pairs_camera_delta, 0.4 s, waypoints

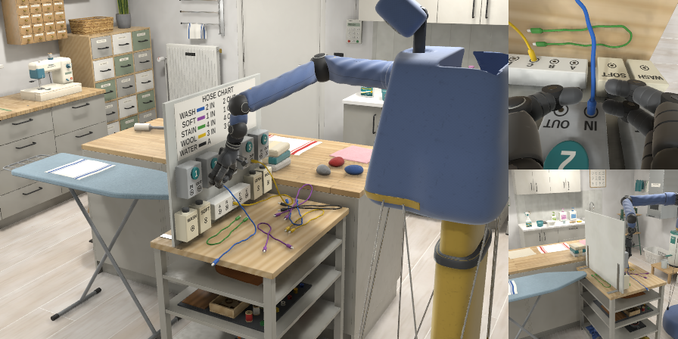R -140 59 2651, -28 84 47, -51 29 -81, 27, tips 0 -26 159, 15 24 160, -15 24 160. Base. Camera 1134, -2 -95 -32

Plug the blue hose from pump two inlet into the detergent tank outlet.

position x=+4 y=-2 z=-3 rotation rx=-0.1 ry=+0.1 rz=-0.1 grip=-1 thumb thumb_x=+0 thumb_y=+0 thumb_z=+0 index index_x=+0 index_y=+0 index_z=+0 middle middle_x=+0 middle_y=+0 middle_z=+0 | base forward=+0 left=+0 turn_left=+0.0
